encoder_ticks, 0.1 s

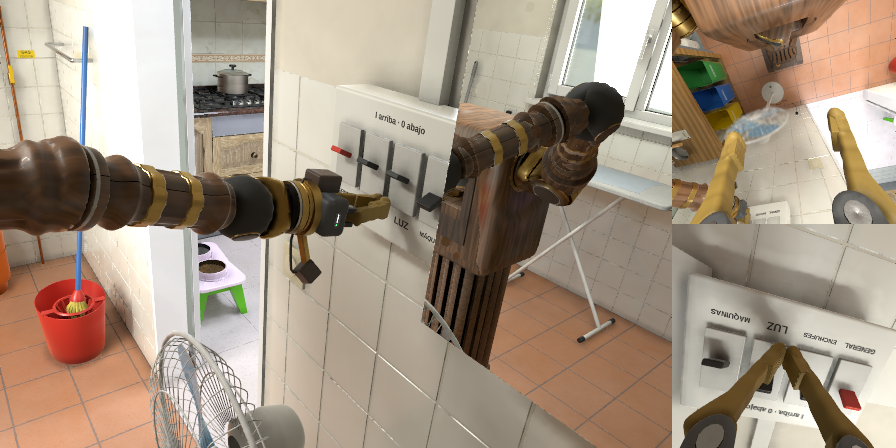R joints 137 28 25 78 19 19 -54, 753 -315 1387, 99 0 -17, 0 100 0, 0. L joints 165 -4 61 59 -13 -109 57, 298 -33 1537, 0 0 -100, 0 100 0, 100. Torso joints 549. Camera 299 -794 1649, 57 71 -41, 80 -60 8
3602,2363,2329,2934,2259,2267,1436,0,3930,2002,2747,2723,1905,804,2693,100,549

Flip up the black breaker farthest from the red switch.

3583,2437,2341,2885,2197,2198,1426,0,3929,2002,2747,2722,1905,803,2693,100,549
